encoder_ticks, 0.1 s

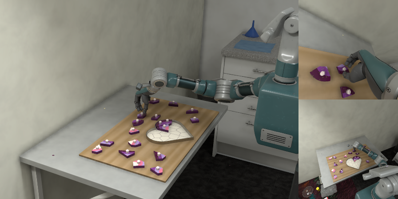R joints 59 29 -50 78 27 -85 57, 674 -182 49, 0 0 -100, 91 -42 0, 20, tips 15 29 125, 24 64 125, 6 64 125, -10 40 66, -21 39 60. Torso joints 631. Base. Camera -103 1299 849, 41 -82 -41, -89 -45 2
2714,2377,1474,2934,2351,1077,2698,20,15,29,125,24,64,125,6,64,125,-10,40,66,-21,39,60,631,0,0,2048

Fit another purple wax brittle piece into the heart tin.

2708,2373,1471,2925,2346,1087,2699,15,15,34,124,24,63,125,6,63,125,-10,40,65,-21,39,59,631,0,0,2048
